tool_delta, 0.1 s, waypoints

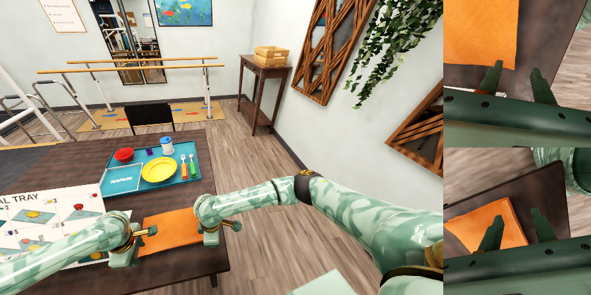R -33 621 211, 1 100 0, 5 0 -100, 46. L -293 621 158, 0 100 1, 10 1 -100, 46. Base. Head -18 40. Camera 678, 0 64 77, 100 0 0

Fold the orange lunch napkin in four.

R498500483500500500504 L499500483499500500500 B500500500
